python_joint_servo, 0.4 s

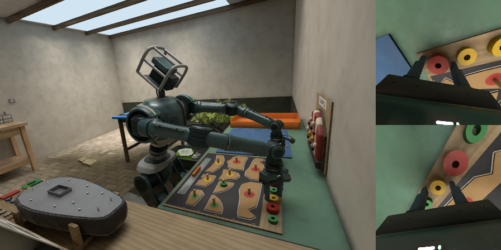R joints 86 11 -111 43 -77 73 -104, 613 -140 33, 0 0 -100, -71 -71 0, 54. L joints 85 23 -108 46 101 -73 -7, 612 244 23, -1 0 -100, -50 -87 0, 62. Torso joints 398. Base. Camera 637 -907 559, -44 86 -25, 90 43 -10
right.servo_j([1.505, 0.194, -1.934, 0.757, -1.339, 1.270, -1.817])
right.gripper.move(0.054)
left.servo_j([1.479, 0.404, -1.889, 0.809, 1.757, -1.266, -0.131])
left.gripper.move(0.062)
torso.move(0.398)
base.move(0.000, 0.000, 0.000)

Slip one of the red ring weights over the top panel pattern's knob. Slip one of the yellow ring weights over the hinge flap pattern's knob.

right.servo_j([1.487, 0.186, -1.935, 0.741, -1.344, 1.257, -1.824])
left.servo_j([1.480, 0.405, -1.889, 0.810, 1.757, -1.266, -0.129])
